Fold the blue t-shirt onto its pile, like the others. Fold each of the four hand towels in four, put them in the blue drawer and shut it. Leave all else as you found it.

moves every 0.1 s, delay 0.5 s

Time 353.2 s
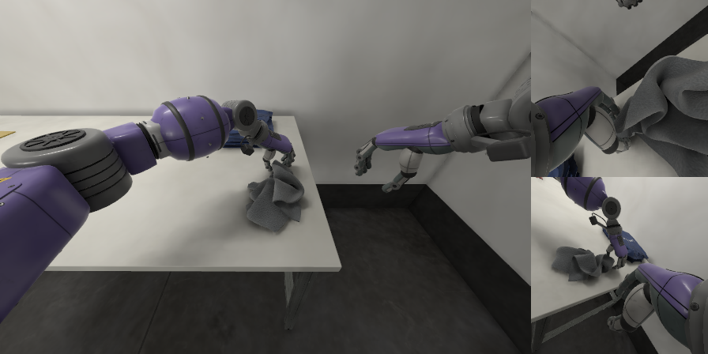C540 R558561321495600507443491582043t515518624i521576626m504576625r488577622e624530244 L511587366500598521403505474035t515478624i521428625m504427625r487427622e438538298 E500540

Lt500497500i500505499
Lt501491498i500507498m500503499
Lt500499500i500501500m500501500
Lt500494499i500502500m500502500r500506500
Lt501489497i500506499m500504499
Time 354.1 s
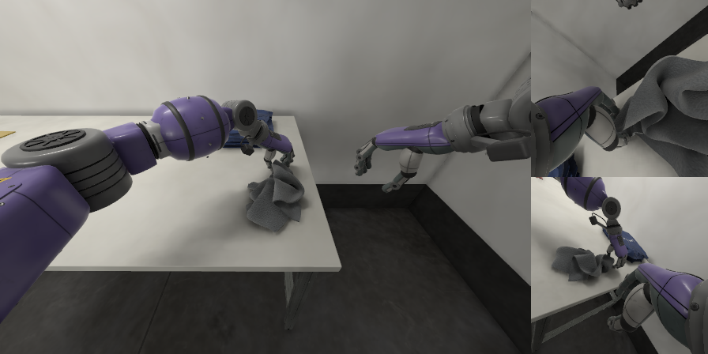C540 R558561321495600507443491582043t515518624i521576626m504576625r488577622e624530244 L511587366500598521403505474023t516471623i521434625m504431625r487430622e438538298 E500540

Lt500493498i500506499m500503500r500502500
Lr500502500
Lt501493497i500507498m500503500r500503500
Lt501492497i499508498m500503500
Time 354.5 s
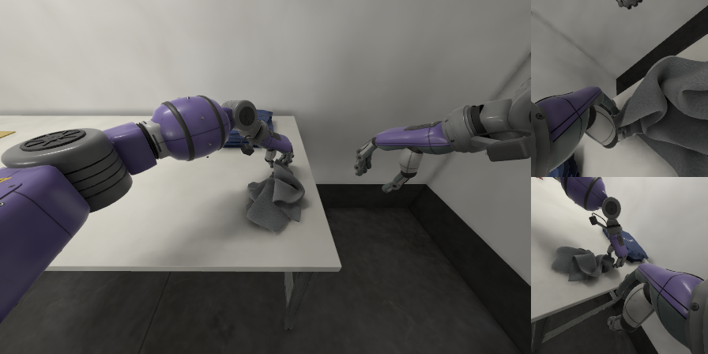C540 R558561321495600507443491582043t515518624i521576626m504576625r488577622e624530244 L511587366500598521403505474004t516458620i521441623m504437623r487437622e438538298 E500540

Lr500502500
Li499508498r500502500
Lt502491497i500509497m500503499r500502500
Lt502490497
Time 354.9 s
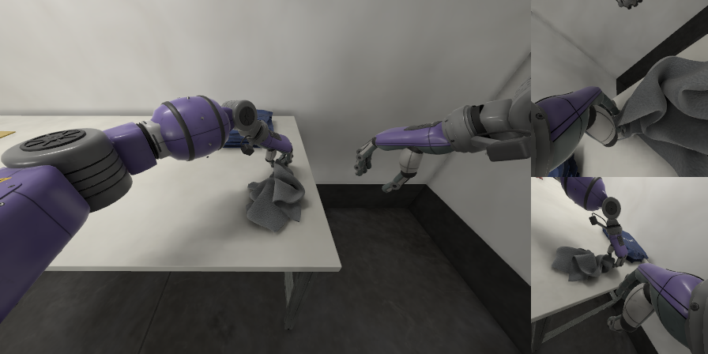C540 R558561321495600507443491582043t515518624i521576626m504576625r488577622e624530244 L511587366500598521403505474001t516456620i521441624m504440623r487440622e438538298 E500540

Lr500502500
Li499510497
Lt502490496m501503499
Lr500501500
Lt502489495i499511496m500504499
Lr500501500
hold
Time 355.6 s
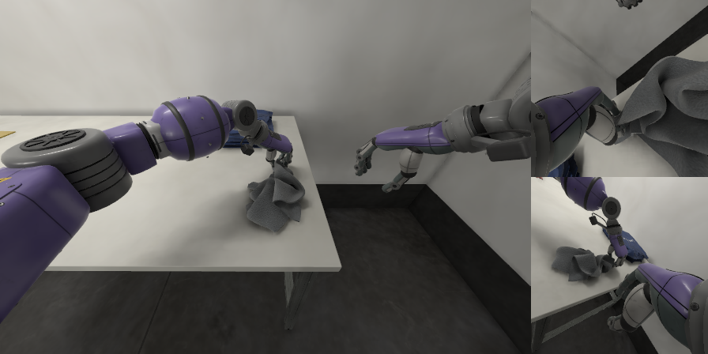C540 R558561321495600507443491582043t515518624i521576626m504576625r488577622e624530244 L511587366500598521403505474000t515456621i521442625m504442623r487445622e438538298 E500540

hold
L499496501
L498489502499498499500e498491500
L498483503499497498500
L498482503499497498500r500501500
L498482502499497498500
L497482503
L497482503499498499500
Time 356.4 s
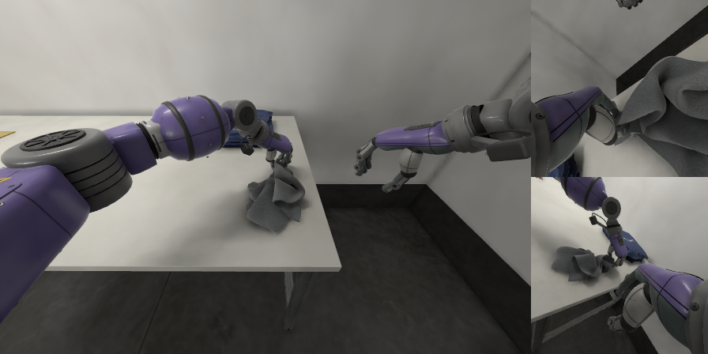C540 R558561321495600507443491582043t515518624i521576626m504576625r488577622e624530244 L511586366500598521404505474000t515456621i521443625m503443624r487446622e438536298 E500540

L497483503499497498500
L494483503499495498500
L489483503499493497500
L485482504499492496500
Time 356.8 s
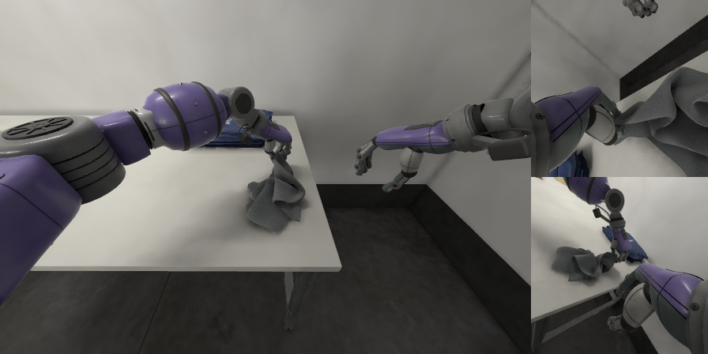C540 R558561321495600507443491582043t515518624i521576626m504576625r488577622e624530244 L510579367502598519405508470000t515456621i521443625m503443624r487446622e437533298 E500540

L484482504499491496500
L485483504499491497500e487488495
L485483505499491497500
L485482505499491496500
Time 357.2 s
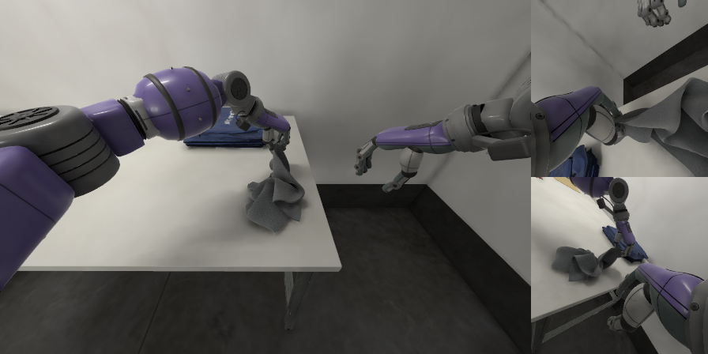C540 R558561321495600507443491582043t515518624i521576626m504576625r488577622e624530244 L508571368503598518407510464000t515456621i521443625m503443624r487447622e434529297 E500540

L484483504499491496500
L484482504500491496500
L484482504500491497500
L485486503499492497500
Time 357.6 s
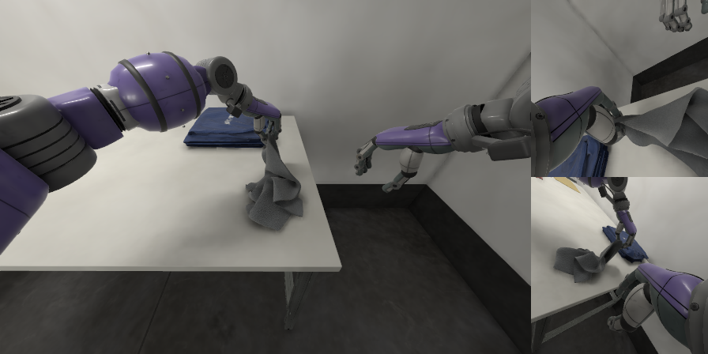C540 R558561321495600507443491582043t515518624i521576626m504576625r488577622e624530244 L501564370506598517413514452000t515456621i521443625m503443624r487447622e429525296 E500540

L484489502499492498500
L484492501499493498500m501504499
L483493501499493498500
L483493501499493499500e490492494
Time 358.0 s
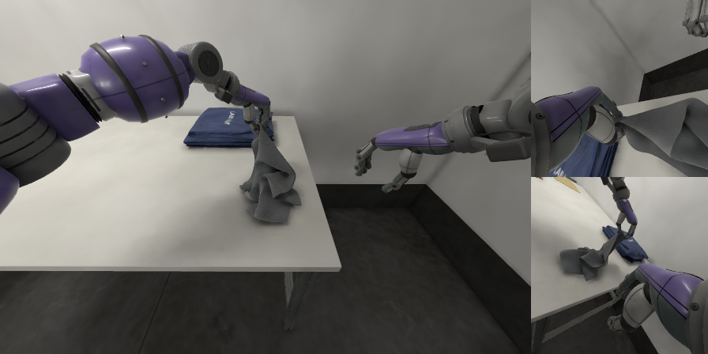C540 R558561321495600507443491582043t515518624i521576626m504576625r488577622e624530244 L495556372510598518421519441000t515456621i521443625m503443624r487447622e424522293 E500540

L484493501499493499500t502488495
L484493501499493498500i499511496
L483494501499493498500
L483493501499493499500
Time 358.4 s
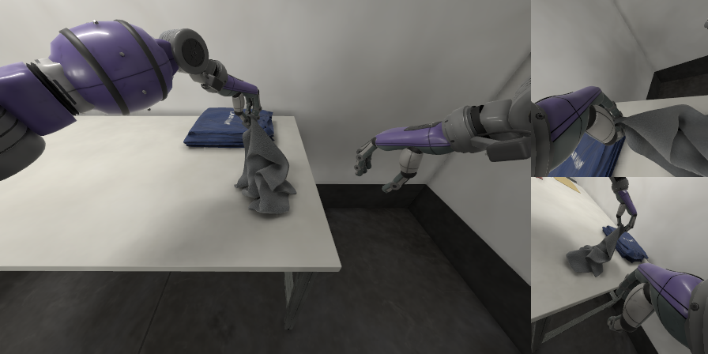C540 R558561321495600507443491582043t515518624i521576626m504576625r488577622e624530244 L488552373511598517429520432000t515456621i521443625m504443624r487447622e419521291 E500540

L484492501499493499500
L489494501499495499500
L495498500
hold
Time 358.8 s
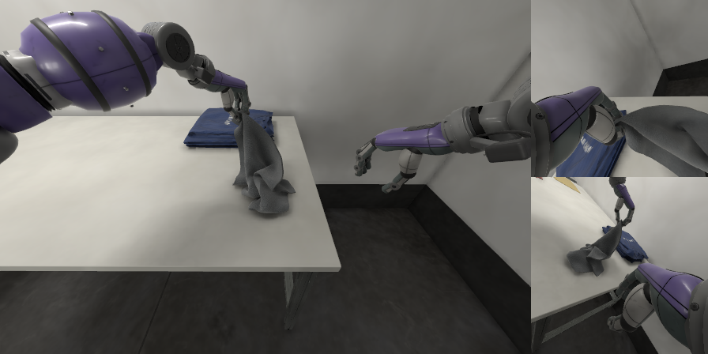C540 R558561321495600507443491582043t515518624i521576626m504576625r488577622e624530244 L482549373511598517436521426000t515456621i521443625m504443624r487447622e416519289 E500540

L500500500
hold
hold
hold
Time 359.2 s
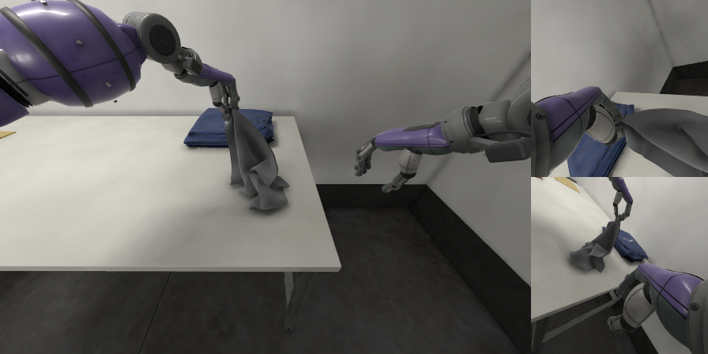C540 R558561321495600507443491582043t515518624i521576626m504576625r488577622e624530244 L475546374512598517444521420000t515456621i521443625m504443624r487447622e413518287 E500540

hold
hold
hold
hold
